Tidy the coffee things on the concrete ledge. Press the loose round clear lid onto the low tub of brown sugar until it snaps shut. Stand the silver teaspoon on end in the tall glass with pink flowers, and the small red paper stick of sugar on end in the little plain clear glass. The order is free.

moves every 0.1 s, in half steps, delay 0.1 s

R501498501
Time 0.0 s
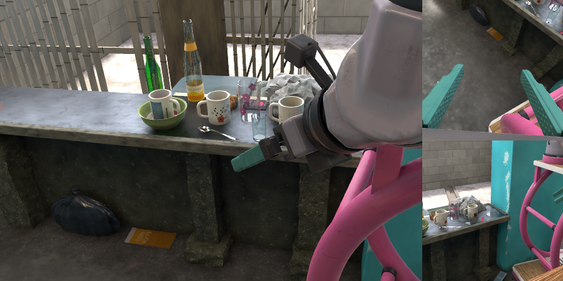C532 R512579368462565566588503547080e552442328

hold
R499500504500502500500
R495506509497504500500
R491512516497508500500
R488516525496510499500
R484520532494514500500
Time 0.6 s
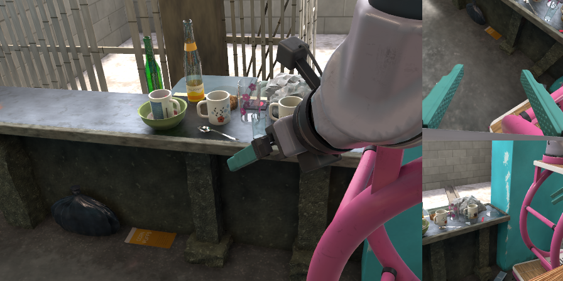C532 R510582371466567566590503543080e548443329

R481524539492516500500
R478528545490518499500
R476532554490522499500
R476538562490526499500
R476540570489528501500
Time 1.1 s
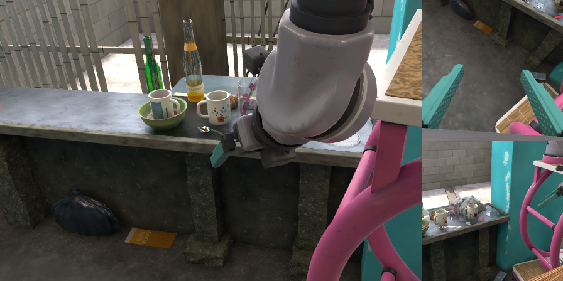C532 R504590384479572566597506525080e534448336

R478542577487530502500
R480546584487532502500
R484548591486534503500e429536560
R486550598485536505500e430538568
R494552605485536505500e430538580
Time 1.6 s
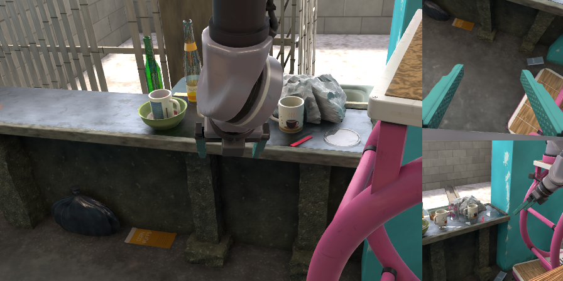C532 R499603407496580560599509494080e515458352

R499552610485538505500e429540592
R507552612483540506500e435540601
R514552615483542506500e440544608
R524554619485542508500e446546616
R532552619486542509500
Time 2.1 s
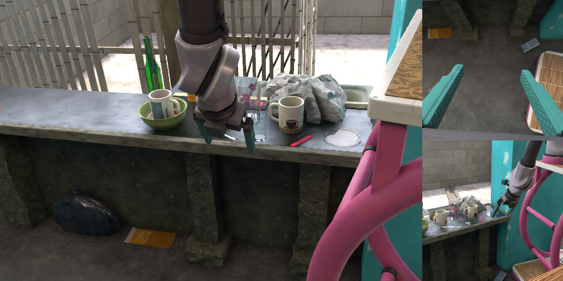C532 R502618438512587547589511457080e499469379

R541550618485544511500
R549550615485544511500
R558548612486542512500
R564546605488540510500
R570542602489542512500e503546630
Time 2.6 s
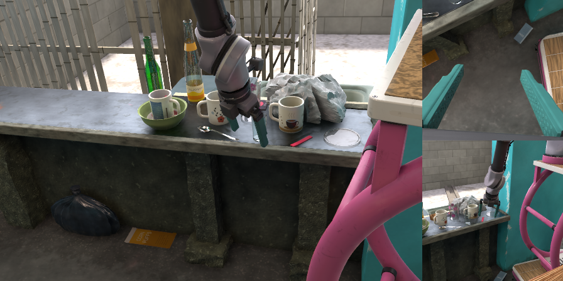C532 R515632468519594529565511424080e493482414

R577542597489542512500e512546627
R582538585489538512500e520548618
R586536578491536510500e529544616
R587532571492536512500e535542610
R585532561492534512500e540542601
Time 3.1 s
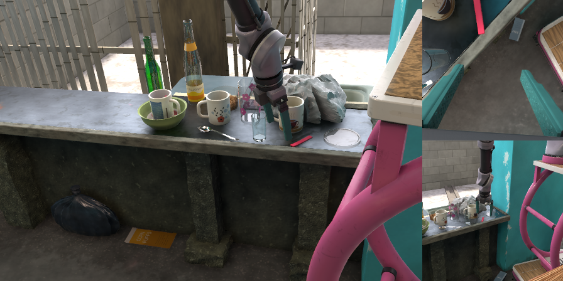C532 R537642490516598514532508406080e499494447

R585528553493532510500e544538594
R581524544493530507500e546534586
R578522536495528509500e548532579
R574520529495524509500e546530569
R568516524496522507500e545528560
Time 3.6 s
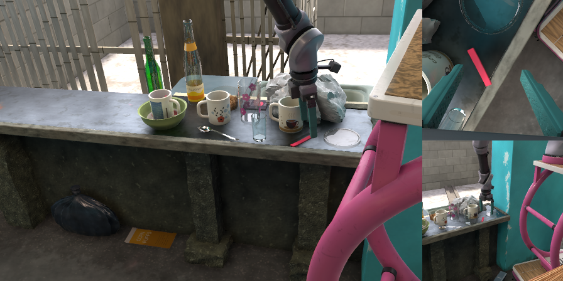C532 R559650502511599504505504400080e512503469

R559514519496520507500e541524551
R552510515497516506500e536520544
R544508511496514504500e533516535
R536506505497512503500
R527504503500508503500
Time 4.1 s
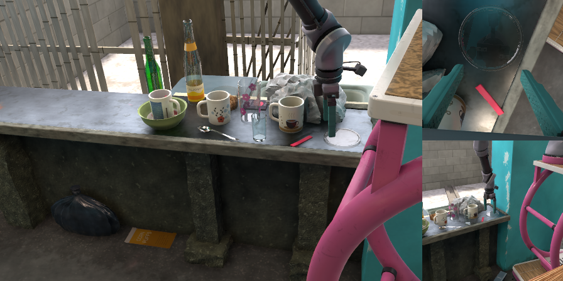C532 R572653505506600499490500400080e521508480

R516500501500504503500
R507498501
R503498500
hold
R500498497
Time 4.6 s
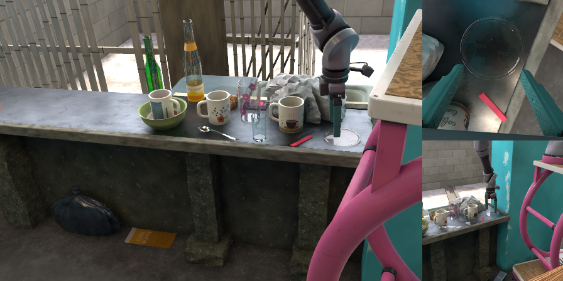C532 R574654506505600499489500401080e524509482

hold
hold
R500496497
R500494497
R500494497
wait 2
R485516508502510504500
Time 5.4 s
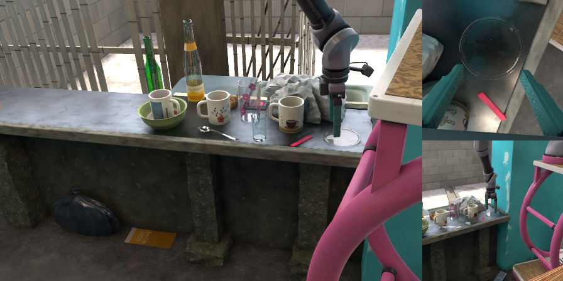C532 R574653506505600499489500401080e523508482

R471532514502518510500e518520516
R476538511500516508500
R487532505
R496518502501502501500
hold
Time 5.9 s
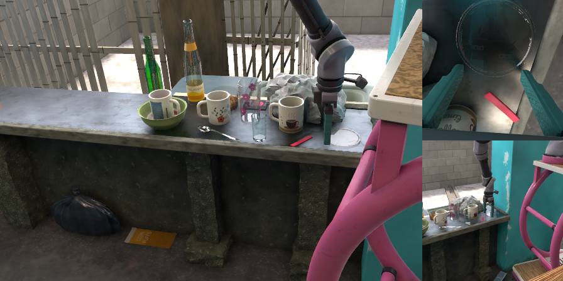C532 R569662508500600500479500402080e527514484

hold
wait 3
R501500499
R501502499
R500504497
R499504499
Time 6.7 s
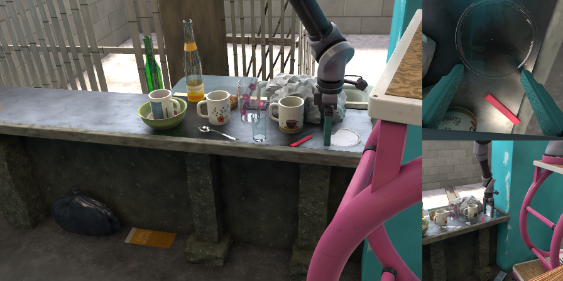C532 R569662508500600500479500402080e527515484

R499504499
R501504499
R501504499
R501498499
hold
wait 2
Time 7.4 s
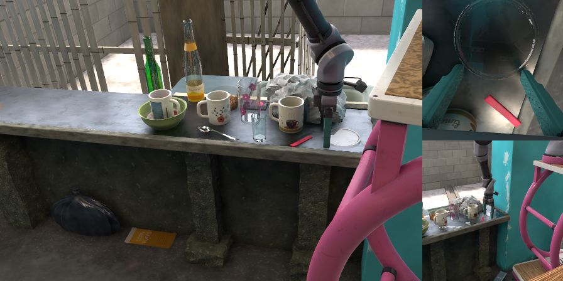C532 R569664508500600500479500402080e527515485

hold
hold
R506496497
R508496497
R508496497
R507496495
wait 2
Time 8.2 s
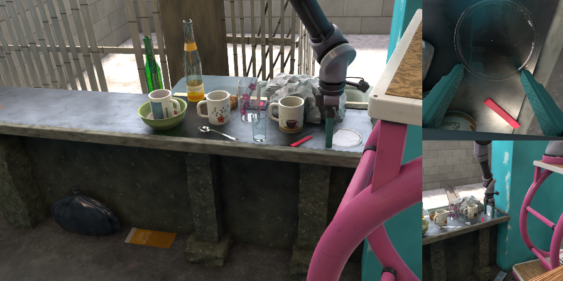C532 R571663508500600500479500402080e528515485

hold
R500498500500500500496
hold
hold
R500496497500500500496
hold
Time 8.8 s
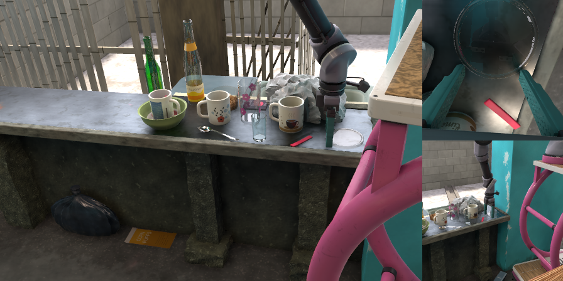C532 R571663508500600500479500402073e528515485

R501498499500500500496
R501498499
R501498499500500500496
hold
hold
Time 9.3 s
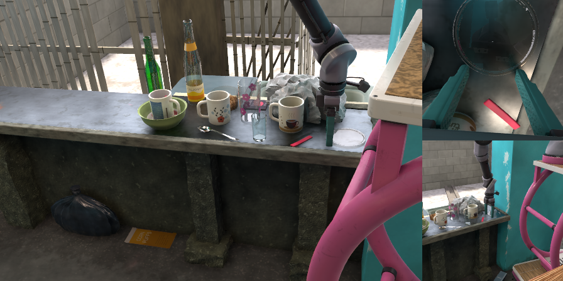C532 R571663508500600500479500402065e528515485

R504494501501514501500
R509492505501526501500
R513494506500530500500
R512496505500530500500
R513496504500530500500e521492516
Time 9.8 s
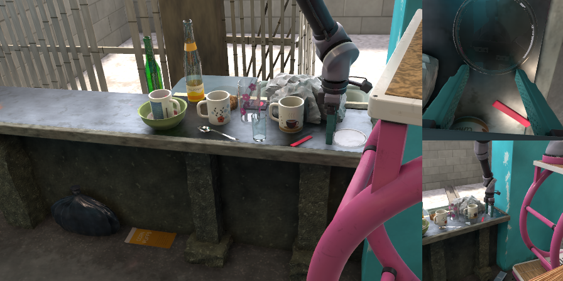C532 R573663509500600500457500410065e533513490

R512498505500530500500
R512498505500528500500
R512496505500526500500
R509496502500518500500
hold
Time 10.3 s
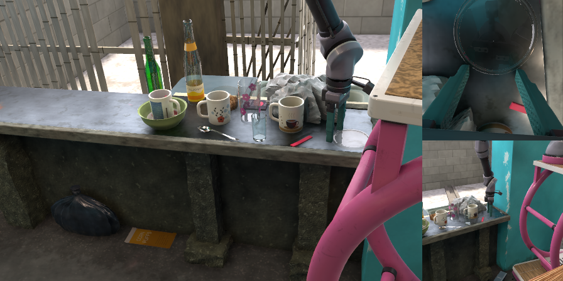C532 R576663511500600500439500421065e539511494

R500498497
hold
hold
R504498498
R508498497
R510498495
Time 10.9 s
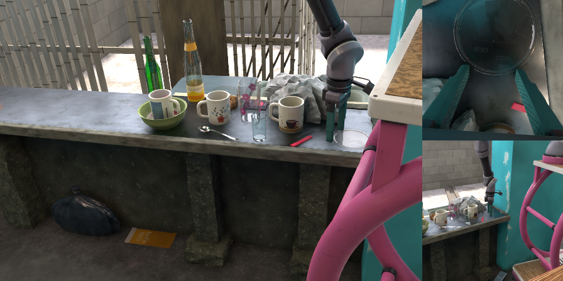C532 R577663511500600500439500421065e539511494

R510496495
R510496495
R501498499
hold
hold
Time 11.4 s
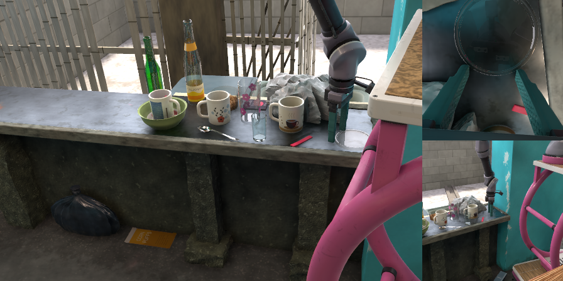C532 R577663510500600500439500421065e540511494

R501496499
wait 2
R503494497
R506492497
R505486494501496499500
R502482489501490499500
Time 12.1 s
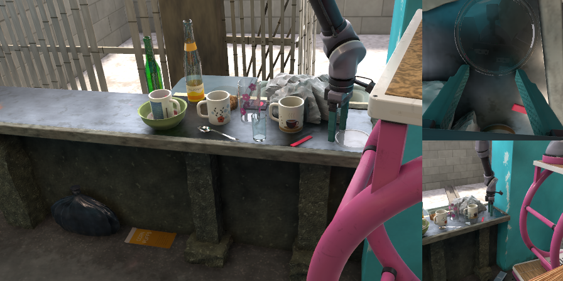C532 R577662510499600500439500421065e539510494

R498484479499476499500
R494490471499466499500
R493496466501460499500
R495498463501460499500e450522460
R495500463499460499500e454526458
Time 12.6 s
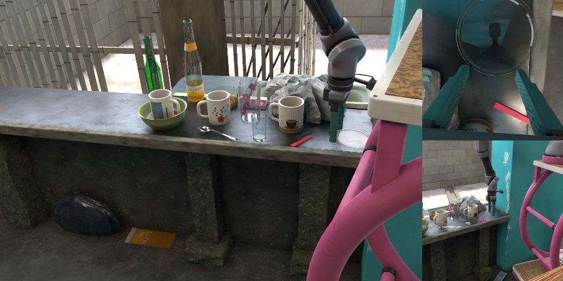C532 R575660504499600501461500408065e529512487

R495500463499460499500
R497504465500460497500
R500504462500460497500
R501504460499460499500
R502504462499460499500
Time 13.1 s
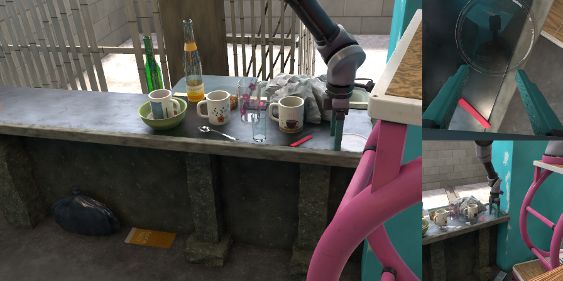C532 R572661496499600500497500400065e519518476

R504504463500462497500e465534452
R502502462500462497500e464534448
R505500462500462497500e468532449
R505500464499464499500e474528454
R500500473499476499500
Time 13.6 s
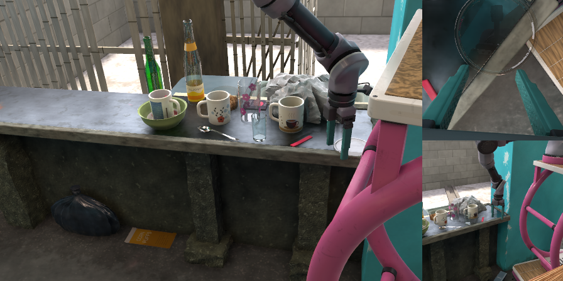C532 R572662487499600500532501405065e511527464

R493496480500492497496
R487476488
R485460492500500500496
R491468495
hold
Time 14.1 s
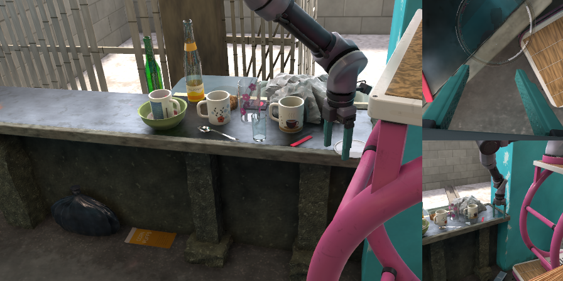C532 R569657483500600500539500408062e507522460

R501496499500500500496
hold
R501498499500500500496
hold
R501498499500500500497
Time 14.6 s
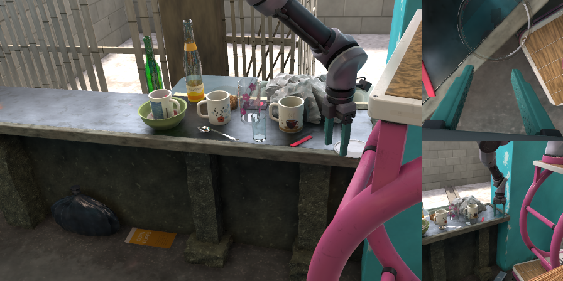C532 R569657483500600500539500408053e507522460

hold
hold
hold
Re519474533
Re540450569
Re555442582
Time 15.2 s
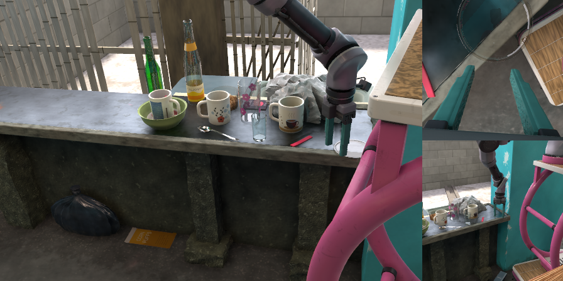C532 R569657483500600500539500408050e511517467

Re560446579
Re566452576
Re568458570
Re569464563
Re569470558
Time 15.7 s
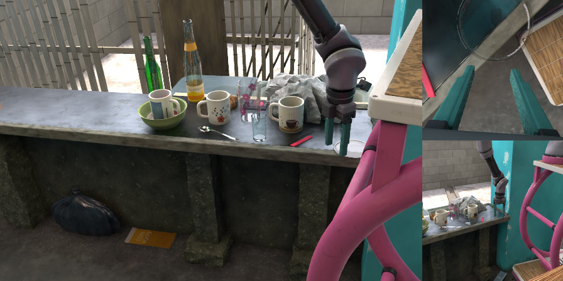C532 R569657483500600500539500408050e528505486

Re567474551
Re566480547
Re563484541
Re561486537
R496498499504502501496e539496522
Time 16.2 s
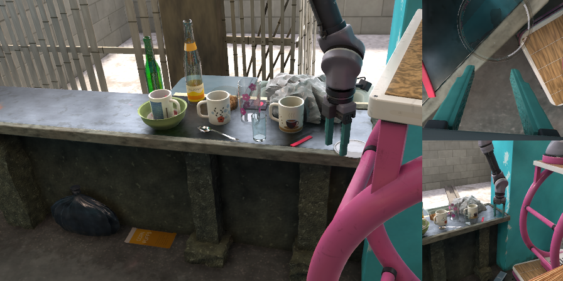C532 R569657483500600500539500408050e545500497

R489500501517512502500e487512494
R482502499529518504500
R482504499533520506500
R483502501533520506496
R482502502533522506500
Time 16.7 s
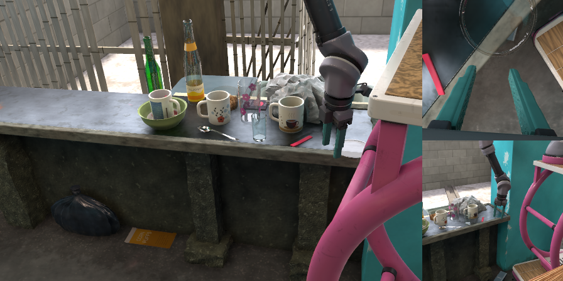C532 R566658484498598519527519406042e535506492

R482500502533522506496
R485500502531520504500
R483500501533520503496
R484502499533522503500
R487500499533522503496
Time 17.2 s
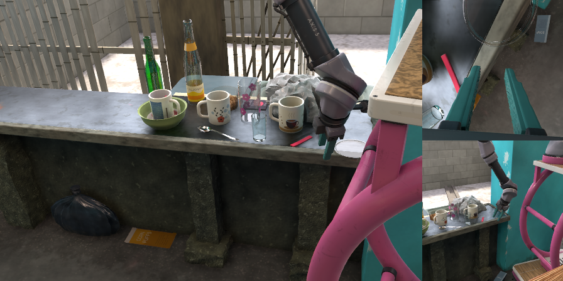C532 R561659485501588547508546412034e522517480

R492500500531522501500
R494500500531524499496e462540447
R499500499530524497500
R504500498528524493500
R508500497527524492500
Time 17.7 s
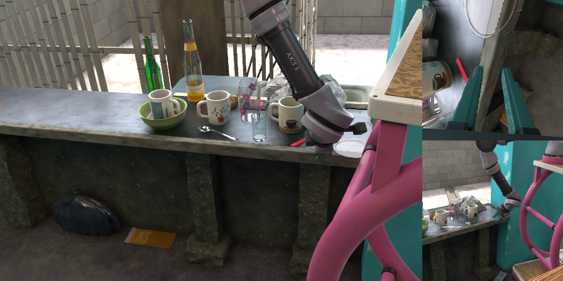C532 R559659485514573567491569428026e512528466

R510500495527526492500
R514500497526528489500e484534458
R517500496525528488500
R518500495523528486500
R518500492523528486500
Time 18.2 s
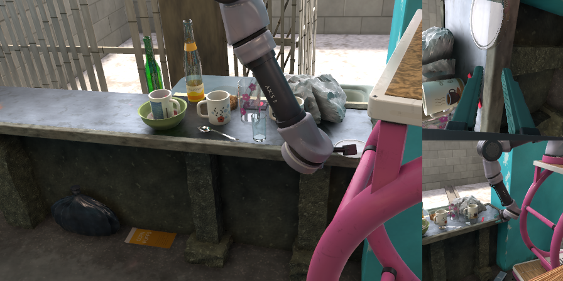C532 R562660484538553576484584449026e508537455

R517500494523528486500
R520500493522528488500
R520500493522528488500
R518500492523528486500e514544491
R518500492523528486500
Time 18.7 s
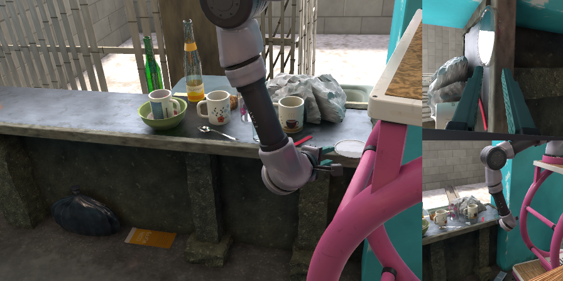C532 R567661483562532572485595472026e509547449

R517500491523528486500
R517500491523528486500
R514500491521522489500
R508498494511512494500
hold
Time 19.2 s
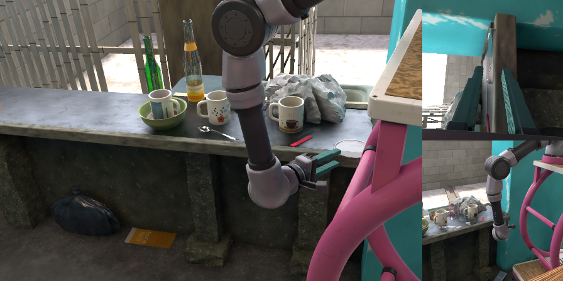C532 R571661481580510559492599493026e513558447

hold
hold
hold
R501498501
hold
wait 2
